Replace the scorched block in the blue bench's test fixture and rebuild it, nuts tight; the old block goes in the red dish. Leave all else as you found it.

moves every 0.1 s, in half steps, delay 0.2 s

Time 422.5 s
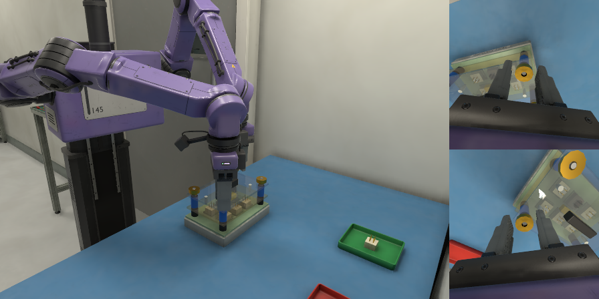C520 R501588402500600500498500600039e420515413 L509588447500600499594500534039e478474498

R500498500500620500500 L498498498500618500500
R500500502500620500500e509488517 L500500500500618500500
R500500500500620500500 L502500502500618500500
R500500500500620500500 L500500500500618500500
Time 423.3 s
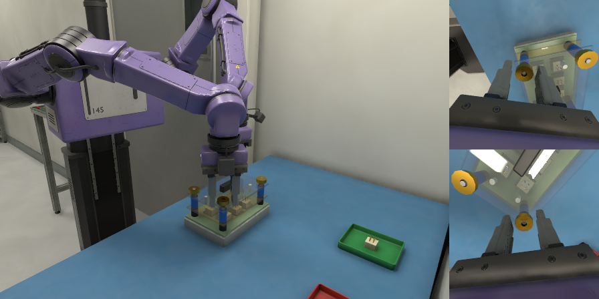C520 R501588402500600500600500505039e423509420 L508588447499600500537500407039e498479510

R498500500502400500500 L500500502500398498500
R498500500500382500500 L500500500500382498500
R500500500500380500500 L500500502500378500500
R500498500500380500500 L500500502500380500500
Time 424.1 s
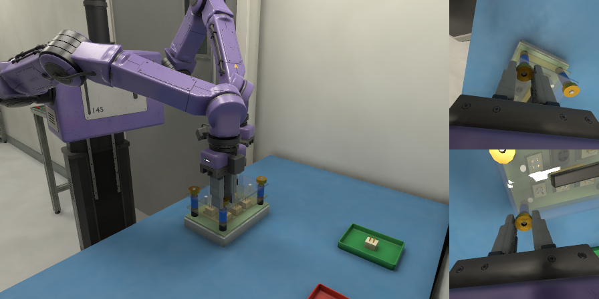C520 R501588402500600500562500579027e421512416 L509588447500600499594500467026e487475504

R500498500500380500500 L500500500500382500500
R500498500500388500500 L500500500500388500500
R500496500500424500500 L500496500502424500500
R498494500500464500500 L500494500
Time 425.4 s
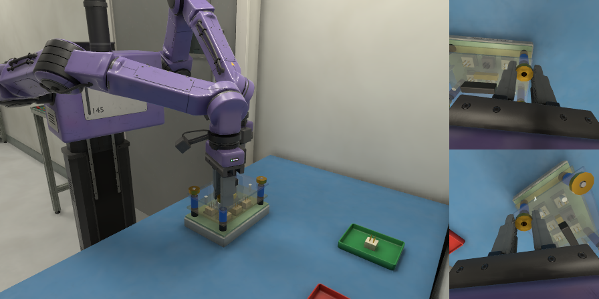C520 R501586402500600500457500590027e420516412 L509586447500600500572500570026e472474496

R460504435500586500500e470486470 L538504567500492500500
R458538429500600500500e474496472 L543540573500490500500
R464574440500604500500e487512479 L538574561500490500500
R475592456500602500500e499524490 L527594544502490500500
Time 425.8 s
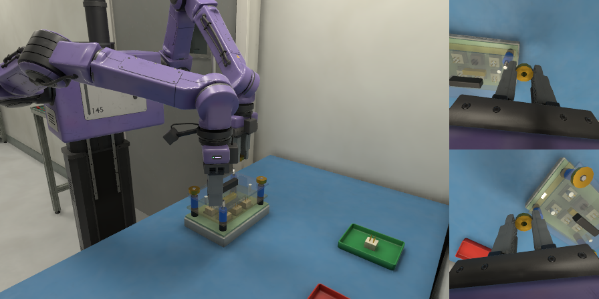C520 R496583394500600500497500600027e416512408 L514583456500600499569501572026e473471502

R483600477500586500500e508534497 L514600525502492498500
R493594490500566500500e516542503 L505594512500494498500
R496578496500538500500e516542503 L502576504
R500556500e510534503 L500556502
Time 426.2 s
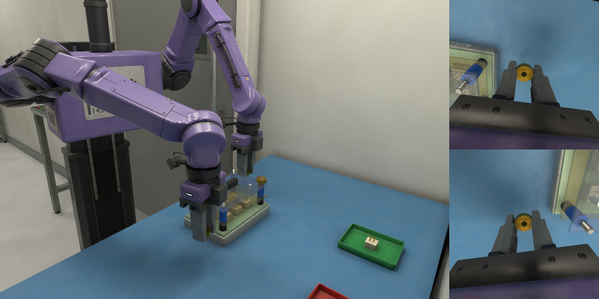C520 R491600386500600500555500584027e414516406 L518601464500600500564500576026e482476498

R500540502 L500540500
R498530500 L498530500
R498518500 L498518500
hold
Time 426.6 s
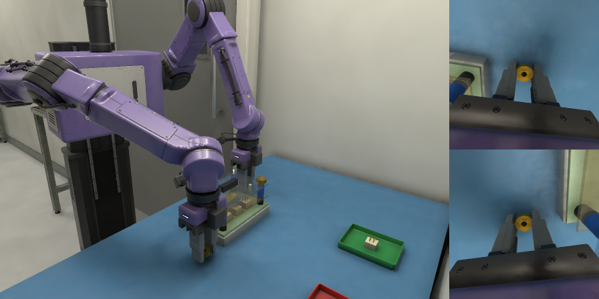C520 R491611386500600501564500577027e417522406 L518611464500600500564500577026e487483493

hold
hold
R500500500500500500515 L500500500500500500516
hold
hold
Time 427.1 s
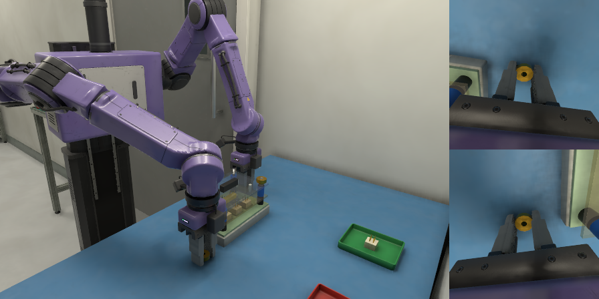C520 R491613386500600500564500577027e417524406 L518613464500600500564500577026e488484492

hold
R500496500 L500490500
R500488500 L500474500
R500476500 L500454500500510500500
R500464502 L500436500500530500500
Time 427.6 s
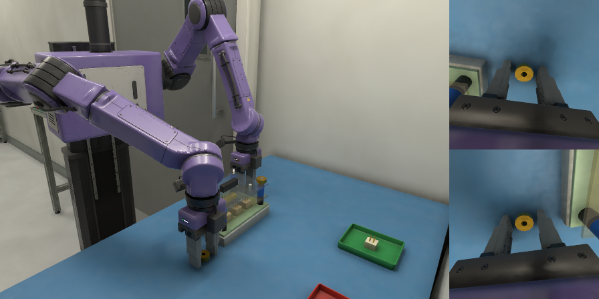C520 R491613386500600500564500577042e417524406 L518612464500600500564500577042e488484492

R500454502500504500500 L498430498502560500500
R498446502500512500500 L500434494502592500500
R498440502500528500500 L503442490500612500500
R497434508500544500500 L505446484500620500500e525482554
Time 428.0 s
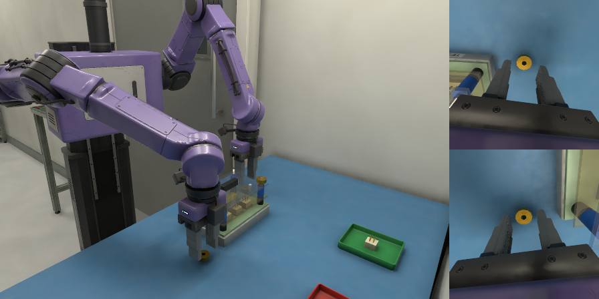C520 R491607386500600500564500577042e416520406 L518602464500600500577500564042e485478498

R497430520500558502500 L505452478500622500500e529492548
R494432532500566502500 L506458472502624500500e535500542
R489440543500570500500 L508464468500624500500e544512539
R487450553500572500500 L510468463500624500500
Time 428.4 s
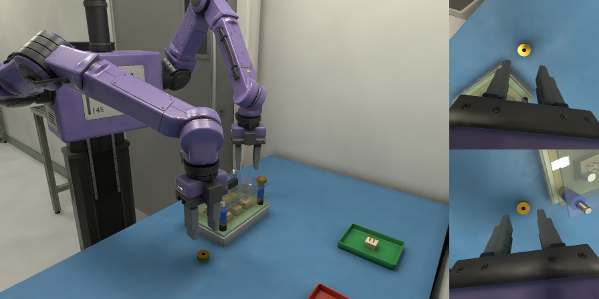C520 R491595388500600500581500558042e414511408 L519592461500600500600500495042e489474508

R484464563500570500500 L511474457500622500500
R484476569502566500500e492446536 L513480453500622500500
R481486571502560500500e494452536 L513486447500622500500
R483494571502556502500e496458538 L516492441500622500500
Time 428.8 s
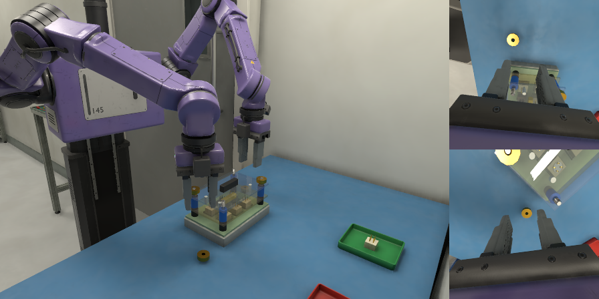C520 R489585397500600500599500517042e412498413 L521585454500600500566500425042e497477515

R484498567500548502500e499464540 L516496437500622500500
R486500557500540500500 L516498435500624500500
R489500545500532500500 L514500437498616500500
R492498532502524500500 L514500443498602500500
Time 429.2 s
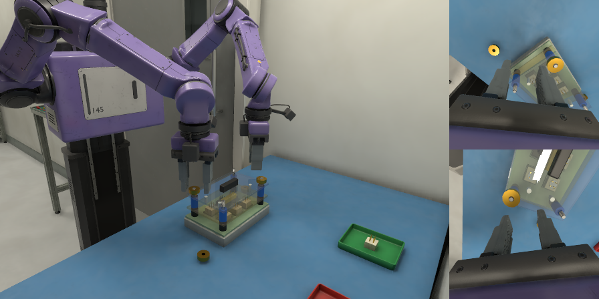C520 R485583410500600500598500480042e412490421 L524583444500600501492501400042e507486514

R495500520502514500500 L509500458498572500500
L503500478498538500500
L500500494
hold
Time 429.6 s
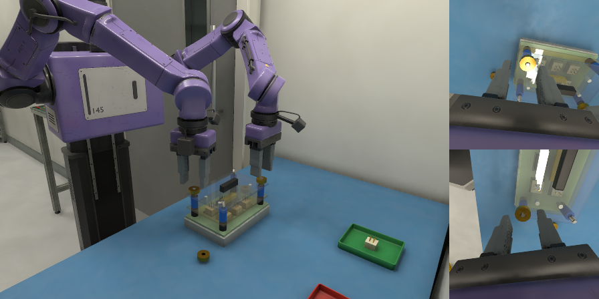C520 R484583417500600500593500464042e411486425 L526583434500600500433500426042e512495509

L500500502500500500500
L500500500
hold
hold
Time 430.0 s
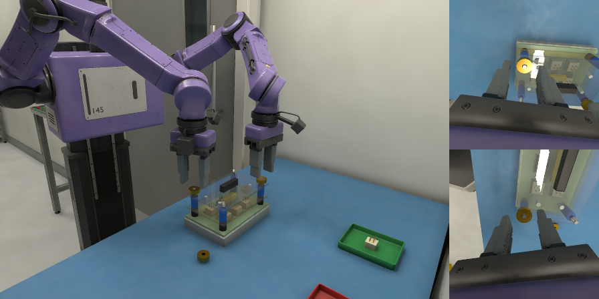C520 R484583417500600500593500463042e411486425 L526583433500600500429500430042e512496509

R498512500 L498512500
R500524500 L498524500
R500532500 L500532500
R500530500 L500530500
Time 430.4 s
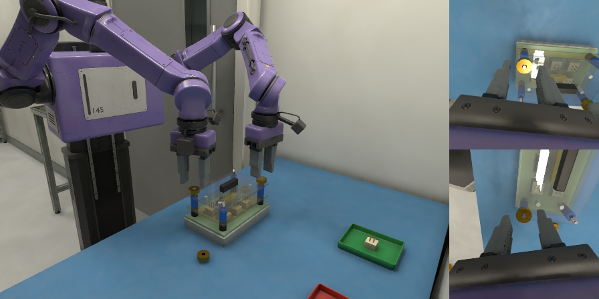C520 R484584417500600500593500463042e412486425 L526584433500600500429500430042e512496509

L500520500
R498508502
hold
R500500500500500500460 L500498500500500500460
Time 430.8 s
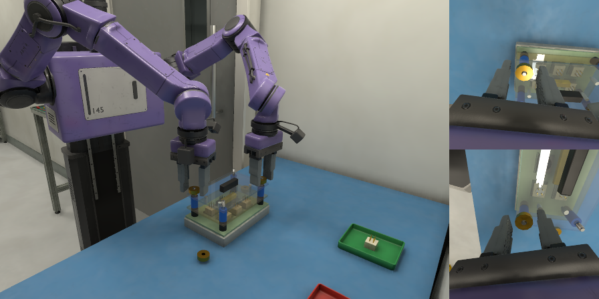C520 R484589417500600500593500463042e413489425 L526589433500600500429500430042e513498507

R500500500500500500460 L500500500500500500460
R500500500500500500470 L500500500500500500472
hold
hold
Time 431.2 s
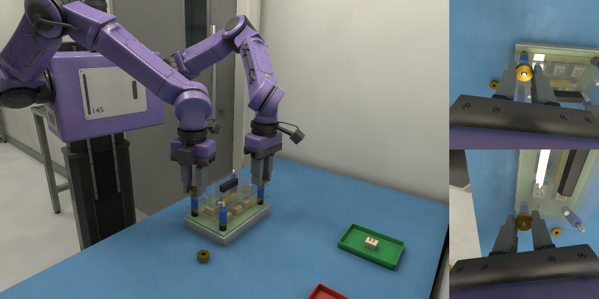C520 R484589417500600500593500463025e413489425 L526589433500600500428500430027e513498507

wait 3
R500500500500450500500 L500500500500450500500
R500500500500402500500e489516459 L500500500500400500500
R500500500500368500500 L500500500500366500500
R500500500500362500500e482528443 L500500500500360500500
R500500500500360500500 L502500500500360500500
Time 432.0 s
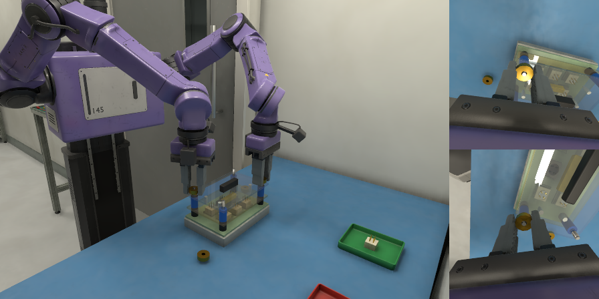C520 R484589417500600500600500490025e413490422 L526589433500600500450500413027e511496506

R500500500500360500500 L502500500502362500500
R500500500500360500500e483540451 L502500502502362500500
R500500500500360502500 L502500502502360498500
R500500500500360502500 L502500502502360498500
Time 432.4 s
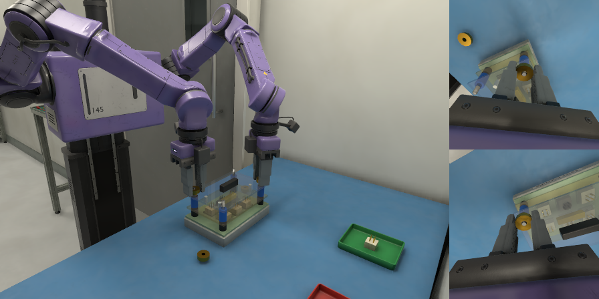C520 R484589417500600500570500571025e410495413 L526589432499600499537500407027e503490501

R500500500500362502500e487546459 L500500502502360500500
R500500500500362500500 L500500502502362500500
R500500500500362500500 L500500502502362500500
R500500500500360500500e490544471 L500500502502362500500
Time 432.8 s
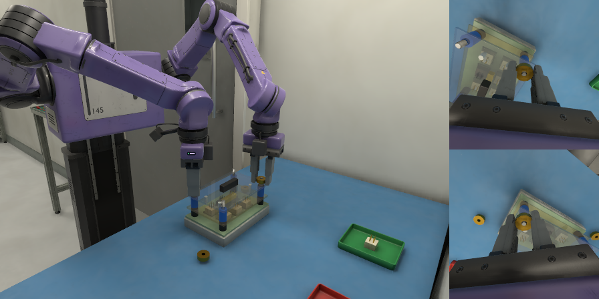C520 R484589417500600500487500599025e407503405 L526589432500600499596500471027e494487495

R500500500500360500500 L500500502502360500500
R500500500500360500500e490548475 L500500502502360500500
R500500500500360500500 L500500502500362500500
R500500500500362500500e493548482 L500500502500362500500e473504484
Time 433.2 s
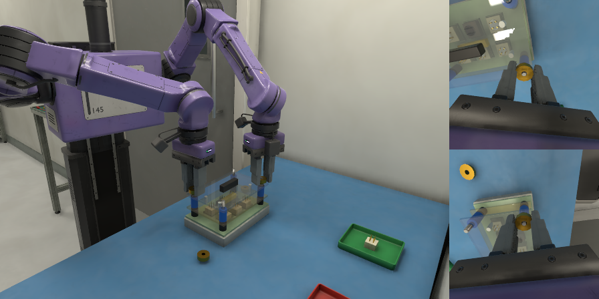C520 R484589417500600500415500552025e405511399 L526589432500600500582500557027e486486488

R500500500500362500500 L500500502500362500500e490502493
R500500500500360500500 L498500502500360500500e500500500
R500500500500376500514 L498500502500376500512e508498504
R500500500500460500500 L498500502500460500500
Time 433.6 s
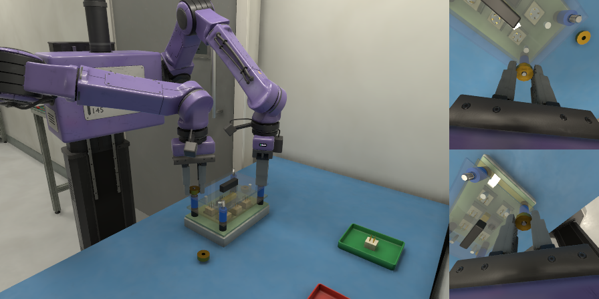C520 R484589417500600500406500466025e404519396 L526589433500600500507500600027e481487485

R500500500500554500500 L500498500500554500500
R500500502500618500500e505462510 L500500500500618500500
R500500502500636500500 L500500500500636500500
R500500502500640500500e505460514 L500500500500640500500e552502535
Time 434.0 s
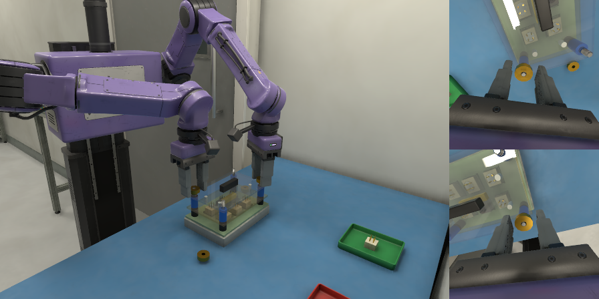C520 R484589417500600500423500437039e403522395 L526589433500600500473500596039e483486487

R500498500500640500500 L500500500500640500500
R500498500502640500500e507460518 L500498500500640500500
R500498500500640500500 L500498500500638500500
R500500500500640500500e508458525 L500500500500638500500
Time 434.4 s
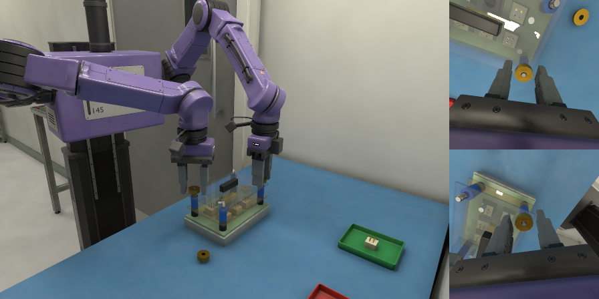C520 R484589417500600500402500520039e405514398 L526589433500600500558500581039e492487493

R500500500500638500500 L500500500500638500500
R500500500500638500500e510460529 L500500500500640500500
R500500500500638500500 L500500500500640500500
R498500500500640500500 L500500500500638500500
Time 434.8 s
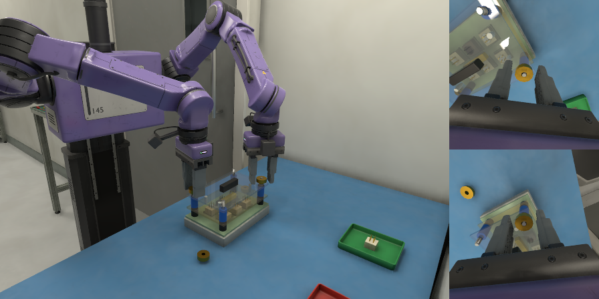C520 R484589417500600500455500589039e406506402 L526589433500600500600500505039e501489499

R498498500500640500500e512462539 L500500500500638500500
R500498500500640500500 L500500500500638500500
R500500500500638500500 L500500500500640500500
R500500500500638500500e515468547 L500500500500640500500e536538526
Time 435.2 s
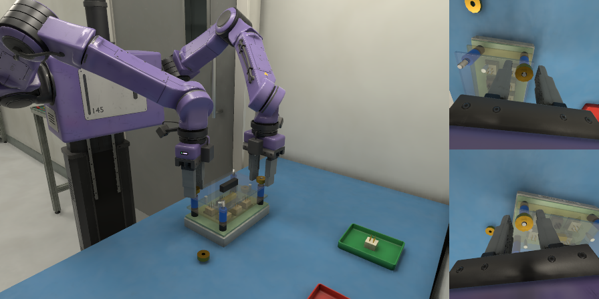C520 R484589417500600500542501591039e408498409 L526589433500600500566500425039e508494504

R500500500500638500500 L500500500500638500500
R500498502500640498500 L500500500500638500500
R500500500500624500461e513478545 L500500500498622500461
R498500500500540500500 L500500500498540500500
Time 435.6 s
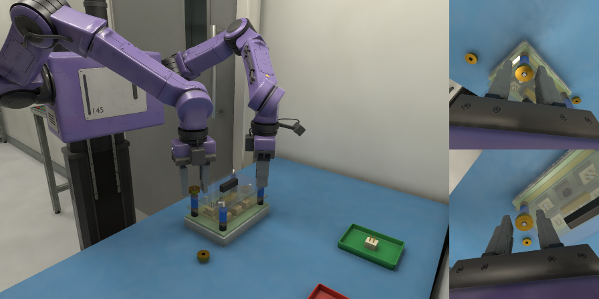C520 R484589417499600500597501524039e411492418 L526589433500600501483501402039e515501509

R500500500500444500500 L500500500500446500500e492488496
R500500500500382500500 L500500500502382500500
R500500500500362500500e481528445 L500500500500362500500
R500500500500360500500 L500500500500360500500
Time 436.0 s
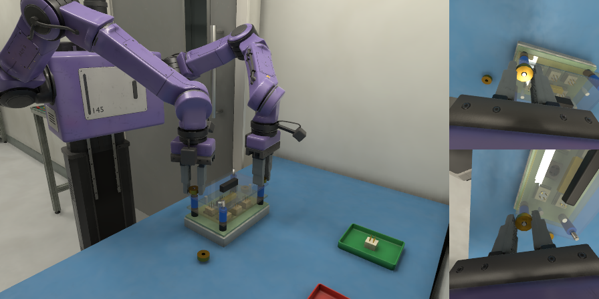C520 R484589417500600500600500491026e412490422 L526589433500600500451500413026e517503510

R500500500500360500500 L500500500500360500500
R500500500502360500500e483540451 L500500500500360500500e465468476
R500500500502360500500 L500500500502360500500
R500500500500362500500e485546455 L500500500502360500500
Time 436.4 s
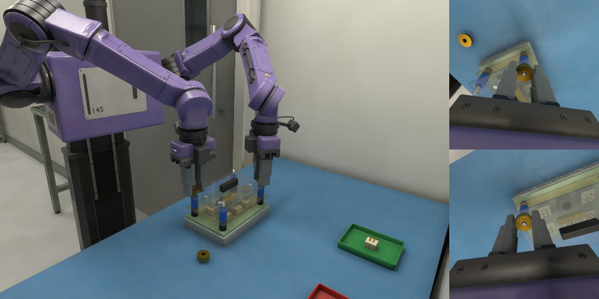C520 R484589417500600499570500572026e409495412 L526589433500600500537500407026e511497506

R500500500500362500500 L500500500502362500500
R500500500500360500500 L500500500500362500500
R500500500500360500500e490546467 L500500500500360500500
R500500500500360500500 L500500500500360500500
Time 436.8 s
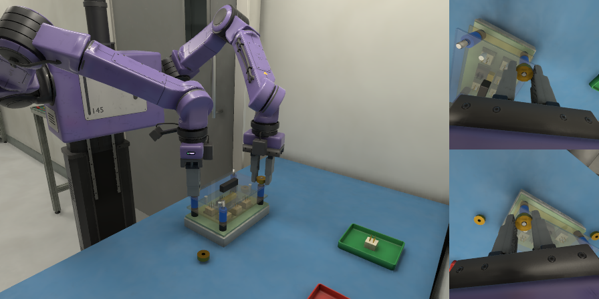C520 R484589417500600500488500599026e407503404 L526589433500600500596500471026e504491501

R500500500500362500500e492548473 L500500500500360500500
R500500502500362500500 L500500500500362500500
R500500502500362500500e495544482 L500500502502362500500
R500500502500360500500 L500500502502362500500
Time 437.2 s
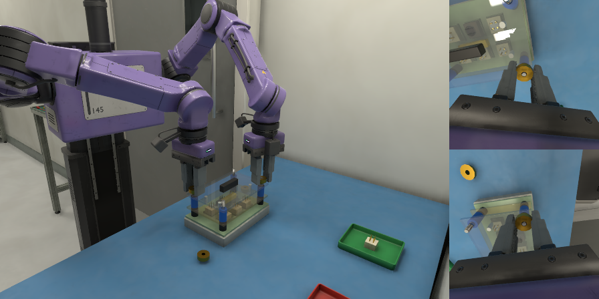C520 R484589417500600500415500552026e405511399 L526589433499600500582501557026e495487495

R500500502500360500500e497548486 L500500500502360498500
R500500502500360500500 L500500500502360498500
R500500500500376500514e495542490 L500500500502378498513
R500500500500460500500 L500500500500462500500
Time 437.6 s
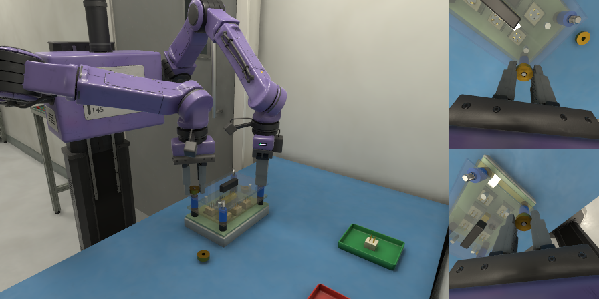C520 R484589417500600500406500466025e404519396 L526589433499600500507500600026e487486489

R500500502500554500500e504486504 L500500502500554500500
R500500502500618500500 L500500502500618500500
R500500502500636500500e505460512 L502500502500636500500e550498533
R500498500500640500500 L500500500500640500500
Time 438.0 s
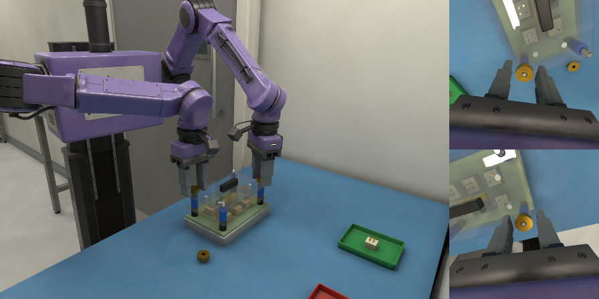C520 R484589417500600500423500437039e403522395 L526589432500600500473500596039e483486487

R500498500502640500500e507458516 L500500500500640500500
R500498500500640500500 L500498500500640500500
R500500500500640500500e509460521 L500498500500638500500
R500500500500640500500 L500500500500638500500
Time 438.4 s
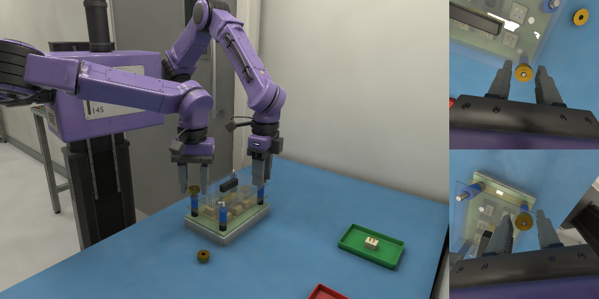C520 R484589417500600500402500520039e404514397 L526589433500600500558500581039e492487493

R500500500502640500500 L500500500500638500500
R500500500500638500500e510458531 L500500500500640500500
R500498500500638500500 L500500500500640500500
R498500500500638500500 L500500500500640500500
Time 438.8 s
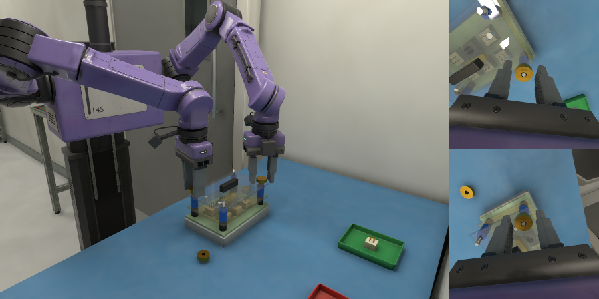C520 R484589417500600500455500589039e406506402 L526589433500600500600500506039e501489499

R498498500500640500500e512460539 L500500500500638500500e544532531
R500500500500640500500 L500500500500638500500
R500500500500640500500 L500500500500638500500
R500500500500638500500e515468547 L500500500500638500500
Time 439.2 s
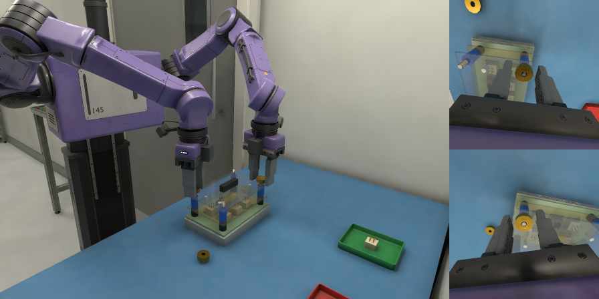C520 R484589417500600500541500591039e408498409 L526589433500600500566500425039e509494504

R500498500500638500500 L500500500498638500500
R500500500500638500500 L498500500500640500500
R500500500500632500500e515478549 L500500500500632500500e527538520
R500500500500590498500 L500500500500590500500
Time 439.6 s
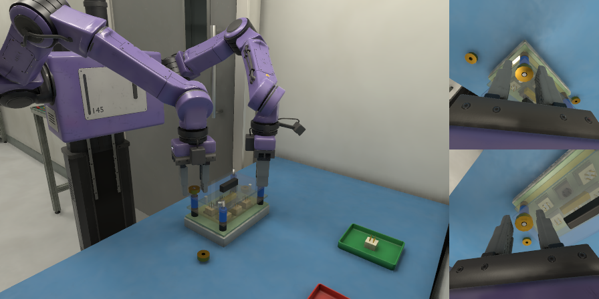C520 R484589417500600500597501524039e411492418 L526589433500600500483500401039e515501509

hold
R498500500500510500500 L498500500500510500500
L498500500
hold
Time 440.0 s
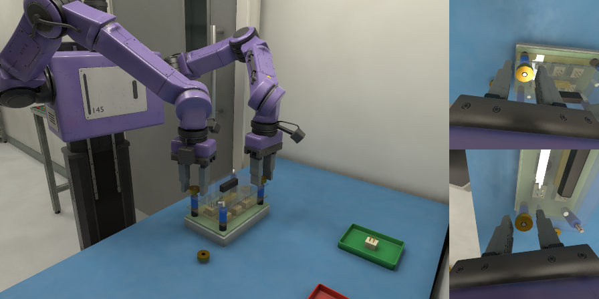C520 R484589417500600500593500463039e413489424 L527589433500600500429500430039e518506511

R500500500500490500461 L500500500500492500461
R500500500500448500500 L500500500500450500500
R500500500500402500500 L500498500500402500500
R500500500500372500500e483524449 L500498500500372500500
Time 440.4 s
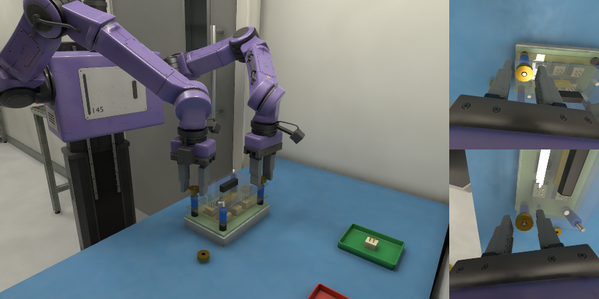C520 R484589417500600500593500464037e413489424 L526589433500600500429500429037e518506511

R500500500500364500500 L500498500500362500500
R500500500500362500500 L500498500500360500500e471466480
R500500500500360500500 L500498500500360500500
R500500500502360500500e483540449 L500498500500360500500
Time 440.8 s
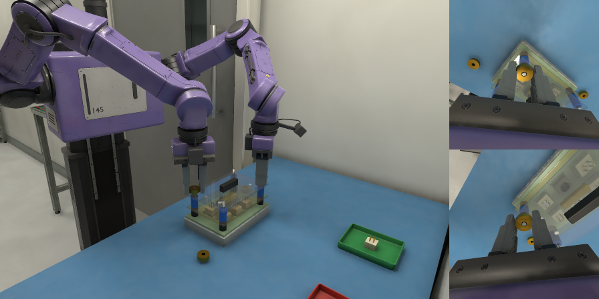C520 R484589417500600500594500534027e411492417 L526589433500600500493500400026e514500509

R500500500502360502500 L500498502502362500500
R500500500500360500500e487546455 L500498502502362500500
R500500500500362500500 L500498502502362500500
R500500500500362500500e488546465 L500498502502360500500
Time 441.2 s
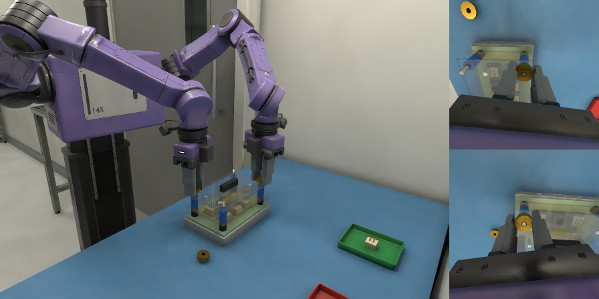C520 R484589417500600500532500595027e408499408 L526589432500600499574500433026e508494504

R500498500500362500500 L500498502502360500500
R500498500500360500500e490546471 L500498502502360500500
R500498500500360500500 L500498502500362500500
R500498502500360500500e492550475 L500498502500362498500
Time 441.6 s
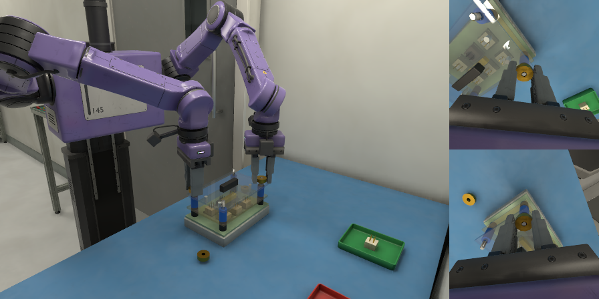C520 R484589417500600500446500584027e406507401 L526589432500600500599500516026e500489498

R500500502500360500500 L500498502500360498500
R500500502500362500500 L500498502502360500500
R500500502502362500500e495544486 L500498502502360500500e460500471
R500498502500360500500 L500498500500362500500
